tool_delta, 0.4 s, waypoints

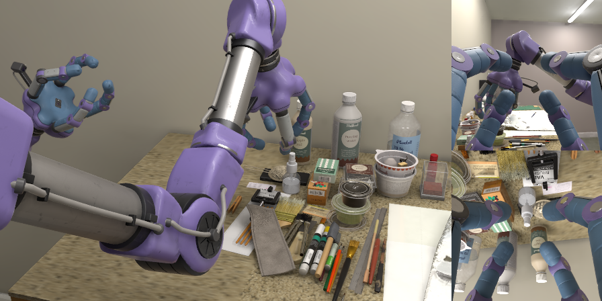R 94 430 992, 18 93 33, -30 -26 92, 56, tips 0 -38 179, 38 0 179, 0 38 179, -38 0 179. L -274 313 1017, 76 -57 -32, -65 -58 -49, 52, tips 0 35 179, 36 0 179, 0 -36 179, -36 0 179. Camera 601, -1 42 91, 100 2 0

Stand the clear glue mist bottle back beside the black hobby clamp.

done
